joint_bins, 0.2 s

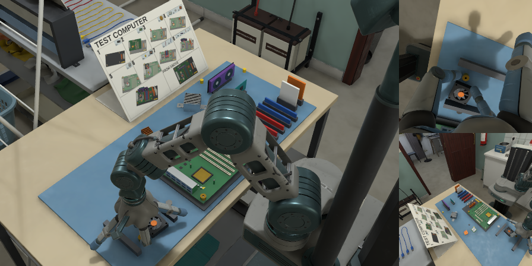R joints -96 65 28 110 0 42 56, 358 359 48, -1 -1 -100, 91 -41 0, 35, tips 0 -26 158, 124 0 138, 0 28 158, -125 0 138. Torso joints 576. Base. Camera -167 724 1070, 46 -52 -72, -75 -66 1

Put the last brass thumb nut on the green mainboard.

128 127 130 128 128 126 126 46 128 130 128 127 128 128 128 129 128 129 128 129 128 128 128 128
